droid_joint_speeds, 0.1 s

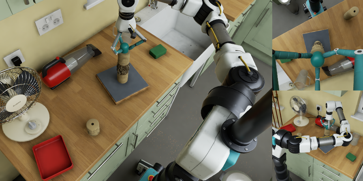R joints 86 52 -73 95 -92 104 -169, 518 -233 245, 0 0 -100, 85 52 0, 35, tips 0 -24 166, 21 12 167, -21 12 167. Torso joints 480. Camera 82 339 995, 28 -48 -83, -78 -61 9

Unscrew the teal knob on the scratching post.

[0.00, 0.01, 0.02, 0.00, 0.02, -0.01, 0.34, 0.88, 0.000, -0.010, 0.009, 0.016, 0.013, 0.010, -0.027, 0.009, 0.011, 0.000]
